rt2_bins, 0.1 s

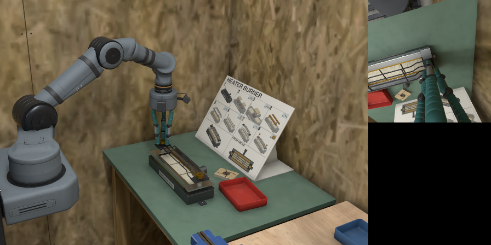R 561 228 102, 0 0 -100, -46 89 0, 24. Base. Camera -110 -1090 826, 46 79 -40, 87 -49 3

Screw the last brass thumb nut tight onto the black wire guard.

0 128 128 128 128 128 103 187 128 128 128
